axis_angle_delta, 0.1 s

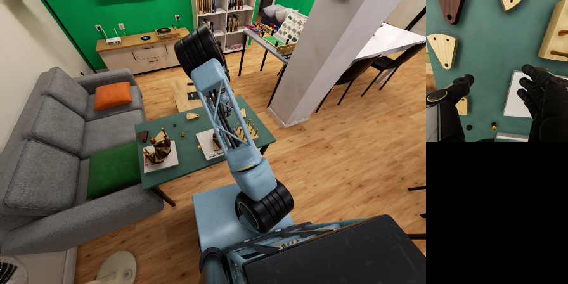R 767 -71 876, -2 -1 -100, -98 -21 2, 99, tips 0 -62 176, 30 60 178, 0 60 178, -30 60 178. Base. Camera 9 185 1639, 54 -14 -83, -25 -97 0

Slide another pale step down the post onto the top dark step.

position: 6.4 -1.3 -1.4; rotation: 0.07 -0.34 0.94 3.2; gripper: 9.9; thumb: 0.0 -0.1 0.0; index: 0.0 0.0 0.0; middle: 0.0 0.0 0.0; ring: 0.0 0.0 0.0
base: 0.0 0.0 0.0
